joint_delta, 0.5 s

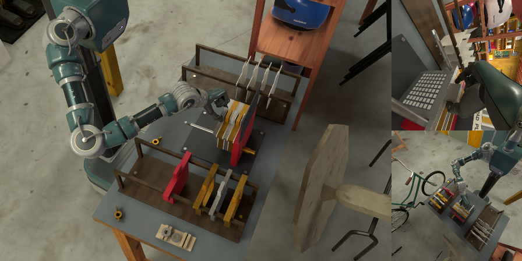R joints 56 39 -64 107 67 -49 -50, 557 19 989, 58 10 -81, -14 99 2, 28, tips 15 17 125, 16 76 126, 6 45 63, -10 43 57, -22 41 52. Torso joints 752. Base. Camera 878 -735 2048, -28 49 -82, 86 50 0

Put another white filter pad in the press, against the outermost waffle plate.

R505504504513501490510506t500496500i499505500m500498510r500498508l500499506 B500500500
